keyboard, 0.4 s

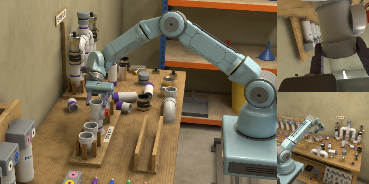R -158 759 1527, -12 50 -86, 99 0 -14, 50. Base. Camera 903, 1 42 91, 100 -3 0

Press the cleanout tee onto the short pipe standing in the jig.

> a1 f11 s1 i1 j1 x14
